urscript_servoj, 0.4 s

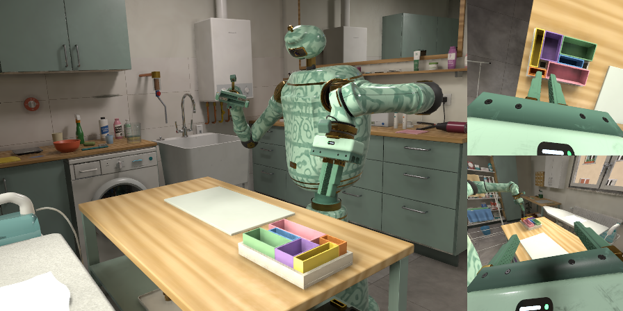R joints 31 34 -5 142 -111 71 -46, 374 -86 350, 30 95 -7, 92 -27 30, 110. L joints 97 103 -89 94 -119 85 -13, 371 652 172, 33 12 -94, 34 -94 0, 15. Torso joints 339. Base. Camera 796 1390 425, -27 -94 -19, -96 28 -5
servoj([0.5459, 0.5980, -0.0881, 2.4757, -1.9329, 1.2338, -0.8091]) # right
rq_move(0) # right
servoj([1.6990, 1.7921, -1.5517, 1.6325, -2.0706, 1.4797, -0.2272]) # left
rq_move(220) # left
set_torso([0.339])
set_base([0.000, 0.000, 0.0000])

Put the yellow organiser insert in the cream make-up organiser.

servoj([0.5452, 0.5986, -0.0877, 2.4768, -1.9337, 1.2336, -0.8084]) # right
servoj([1.7009, 1.8042, -1.5382, 1.6622, -2.0825, 1.5141, -0.2246]) # left
set_base([0.000, 0.000, 0.0002])
